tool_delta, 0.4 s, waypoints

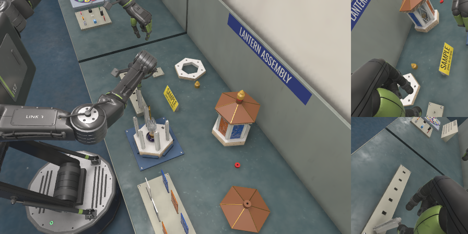R -160 791 776, -2 100 1, -39 -2 92, 15, tips 15 26 124, 15 68 125, 7 44 74, -10 40 65, -21 39 59. L -146 720 995, 0 100 0, -91 0 41, 12, tips 15 -27 125, 15 -66 125, 6 -43 74, -10 -40 66, -22 -39 59. Base. Camera 1731, 0 80 61, 100 0 0

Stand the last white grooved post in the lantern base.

R500500541500499499499t500500500i500500500m500500500r500500500l500500499 L501499500500500500499t500500500i500500500m500500500r500500500l500500500 B500500500
